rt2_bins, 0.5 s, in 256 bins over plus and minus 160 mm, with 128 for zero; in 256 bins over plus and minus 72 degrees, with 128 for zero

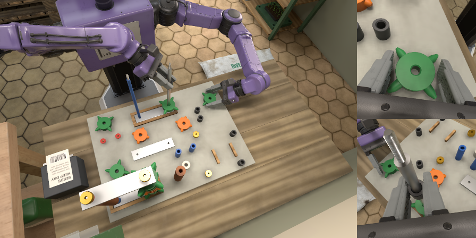R 437 99 222, 53 55 -64, 72 -69 0, 21. L 464 285 33, -34 -69 -64, -90 44 0, 66. Base. Camera 785 -66 786, -34 22 -91, 42 91 6

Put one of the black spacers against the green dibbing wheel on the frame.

0 128 128 48 128 128 128 255 128 128 128 128 128 128 75 128 128 128
